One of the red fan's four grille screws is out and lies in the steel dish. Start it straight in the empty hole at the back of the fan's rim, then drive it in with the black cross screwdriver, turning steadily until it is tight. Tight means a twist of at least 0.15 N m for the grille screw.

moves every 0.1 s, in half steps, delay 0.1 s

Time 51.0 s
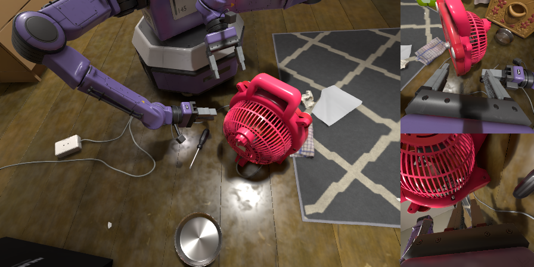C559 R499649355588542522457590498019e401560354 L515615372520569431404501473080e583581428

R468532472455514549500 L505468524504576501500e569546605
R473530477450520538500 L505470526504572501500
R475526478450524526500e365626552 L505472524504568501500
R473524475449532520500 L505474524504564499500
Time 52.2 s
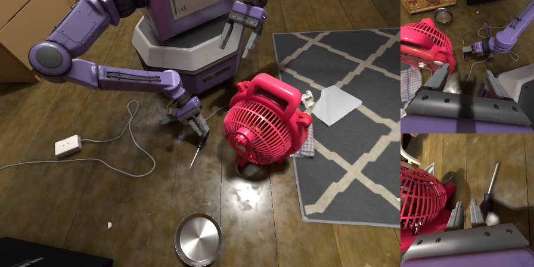C559 R489660343540569440412548496019e396581356 L517603383455574450426500567080e603587462

R490522500502556553500
R491522504509554557500
R489518506513548559500
R492516510516542554500
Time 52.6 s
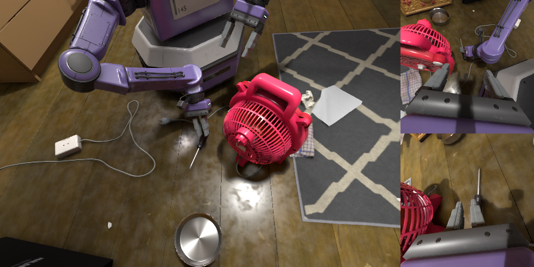C559 R487664343503576435405523523019e418582350 L517603383454575452428500569080e603586462

R494510509517532544500
R498506509514524532500
R499502504
hold
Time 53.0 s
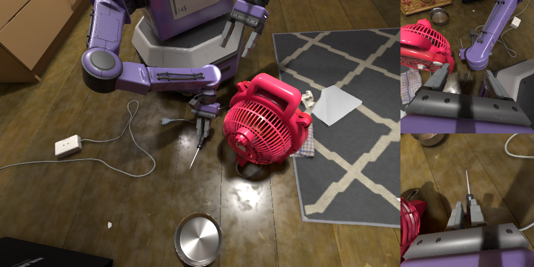C559 R486665344479579442407503537019e428582349 L517603383454575452428500569080e603586462

hold
R500500500
hold
hold
R498508500500500502530
